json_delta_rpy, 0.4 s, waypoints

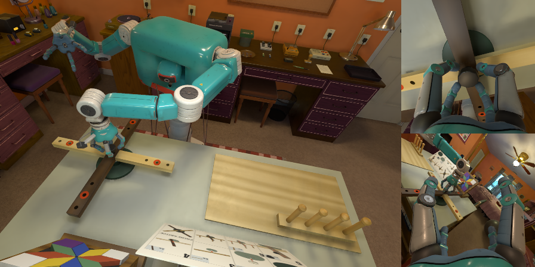R 373 -311 1114, 57 82 -7, 82 -57 -8, 126, tips 0 -73 123, 72 0 123, 0 72 123, -72 0 123. L 533 36 905, 0 1 -100, 74 -67 -1, 45, tips 0 29 123, 29 0 123, 0 -29 123, -29 0 123. Base. Camera 802 525 1510, -63 -29 -72, -49 87 8

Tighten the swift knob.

{"right": {"position": {"x": -0.2, "y": 0.0, "z": 0.0}}, "left": {"position": {"x": 0.4, "y": 0.0, "z": 0.0}, "rotation": {"roll": 0.1, "pitch": -0.5, "yaw": 49.7}, "thumb": {"thumb_x": 0.0, "thumb_y": -0.5, "thumb_z": 0.0}, "index": {"index_x": -0.3, "index_y": 0.0, "index_z": -0.1}, "middle": {"middle_x": 0.0, "middle_y": -0.1, "middle_z": -0.1}, "ring": {"ring_x": 0.6, "ring_y": 0.0, "ring_z": -0.1}}}
